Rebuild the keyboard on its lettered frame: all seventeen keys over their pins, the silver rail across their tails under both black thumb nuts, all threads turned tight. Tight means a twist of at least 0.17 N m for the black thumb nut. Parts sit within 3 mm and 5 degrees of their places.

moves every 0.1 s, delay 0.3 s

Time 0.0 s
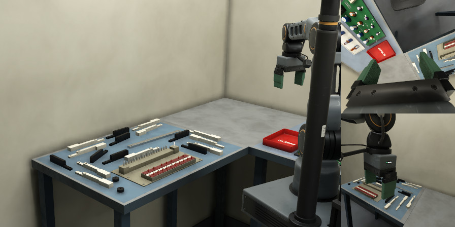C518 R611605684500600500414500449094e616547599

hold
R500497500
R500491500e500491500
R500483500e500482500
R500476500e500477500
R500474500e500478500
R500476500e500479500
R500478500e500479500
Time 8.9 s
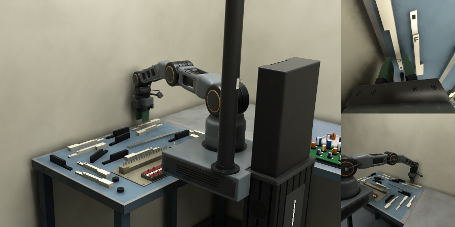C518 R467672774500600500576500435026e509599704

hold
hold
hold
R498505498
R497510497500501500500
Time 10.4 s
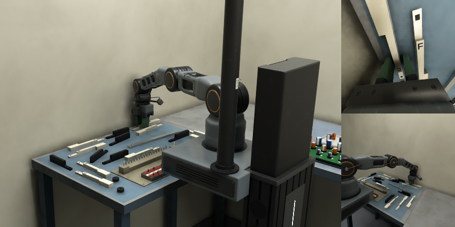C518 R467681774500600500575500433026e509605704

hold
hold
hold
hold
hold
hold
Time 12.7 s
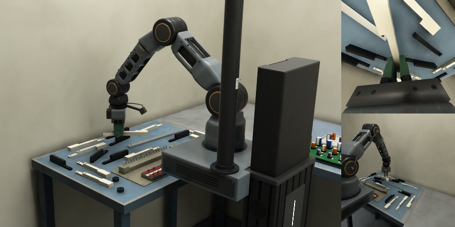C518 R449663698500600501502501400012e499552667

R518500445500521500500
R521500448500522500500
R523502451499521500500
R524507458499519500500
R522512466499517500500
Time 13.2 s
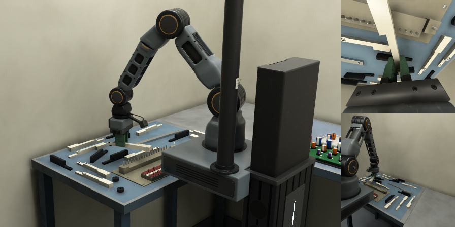C518 R456663668500600501463501407012e502544652

R516515477499512499500
R510515486499507499500
R505510494
R501503498500501500500
hold
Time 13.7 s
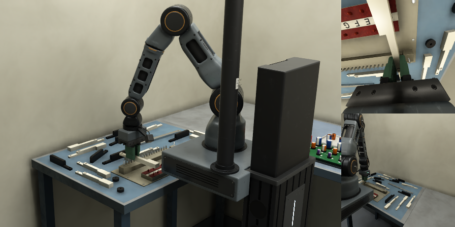C518 R467667649500600500436500423012e504541643

hold
R502499498501500500500
R505499497
R504499497501500500500
hold
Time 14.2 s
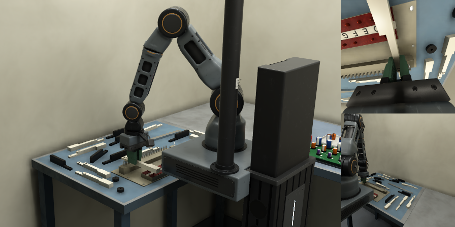C518 R469670646501600500433501426012e502542642

hold
hold
R500500501
R500501501
R500503500
R500504500
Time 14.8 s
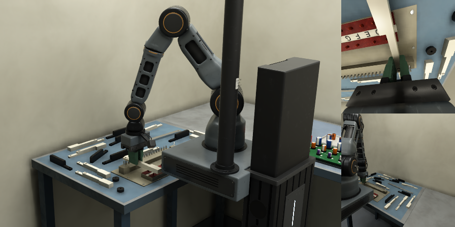C518 R470670645501600501433502426012e503541641

R500504500
R500504500
R500504500
R500504500
R500505500
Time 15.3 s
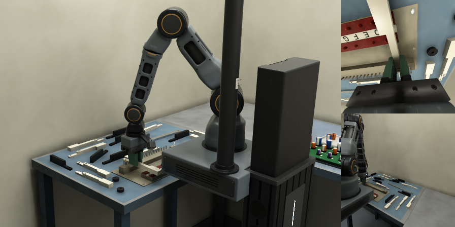C518 R470671645501600501433502426012e501542642

R500505500
R500505500500500501500
R500504500
R500503500
hold
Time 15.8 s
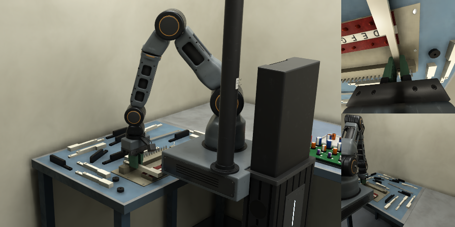C518 R471674645501600501433502425012e499544642

hold
hold
R500500500500500500500
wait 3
R500500500500500500510
R500500500500500500505
hold
hold
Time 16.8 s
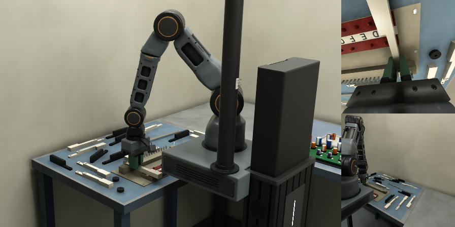C518 R471675645501600501433501425012e498545642

hold
hold
hold
hold
hold
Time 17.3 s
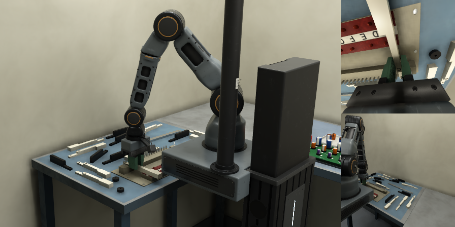C518 R471675645501600501433501425017e498545642

R500492501501501500500
R500485504501503501500
R501481512500510501500
R502482522500518500509
R504488534500527500500
R507496543500535500500
R510500548500539500500
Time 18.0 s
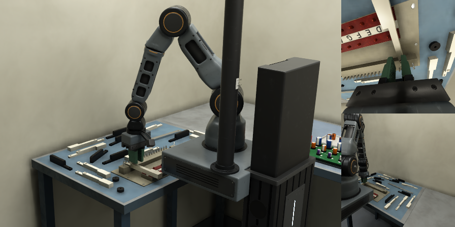C518 R471669649500600501426501432017e503541643

R513501549500540500500
R518500548500541500500
R521500547500541500500
R525500547500541500500
R528501545500541500500
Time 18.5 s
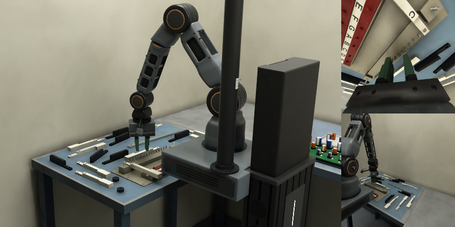C518 R475667672501600500400501491026e508540655

R531500544501541500500
R534500542501541500500
R538500540500541500500
R540500537500541499500
R542500535501541499500
